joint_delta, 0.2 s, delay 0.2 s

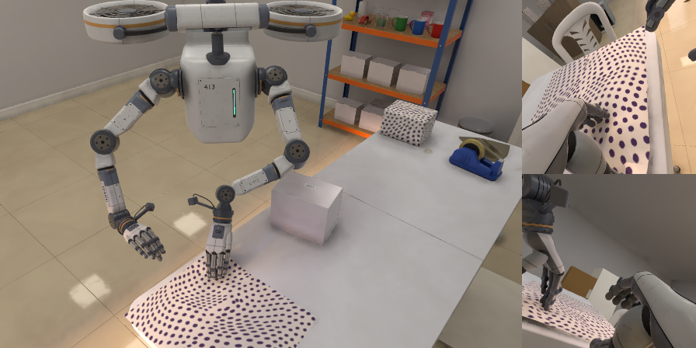R joints 34 50 -97 61 -121 -67 -164, 446 -203 804, 62 58 -52, 49 23 84, 60, tips 15 10 125, 21 84 126, 4 84 126, -12 85 122, -28 87 109. L joints 51 15 -91 83 18 -60 72, 445 -33 756, -3 1 -100, -97 25 3, 94, tips 15 8 124, 21 -101 126, 4 -103 125, -13 -101 122, -28 -100 105. Torso joints 602. Camera 1320 13 1694, -82 9 -57, 9 100 2

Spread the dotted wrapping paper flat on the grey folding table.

R500500500500500500500499t500500500i500500500m500500500r500500500l500501501 L503493503484509507492472t500479503i500509502m500505501r500504500l500502501
